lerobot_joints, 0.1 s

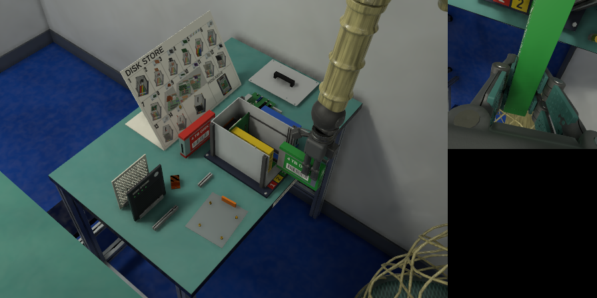R joints 139 5 3 134 -46 -6 78, 517 -216 106, 1 2 -100, -55 -83 -2, 26. Torso joints 695. Base. Camera 699 627 1187, 6 -63 -77, -99 -10 0
{"j1.pos": 139.1, "j2.pos": 4.6, "j3.pos": 2.6, "j4.pos": 134.5, "j5.pos": -45.9, "j6.pos": -5.8, "j7.pos": 78.2, "grip.pos": 23, "t1.pos": 695.1, "forward.pos": 0.0, "left.pos": 0.0, "turn_left.pos": 0.0}

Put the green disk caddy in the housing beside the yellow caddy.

{"j1.pos": 137.7, "j2.pos": 4.0, "j3.pos": 2.0, "j4.pos": 133.3, "j5.pos": -45.9, "j6.pos": -5.1, "j7.pos": 78.0, "grip.pos": 0, "t1.pos": 695.4, "forward.pos": 0.0, "left.pos": 0.0, "turn_left.pos": 0.0}
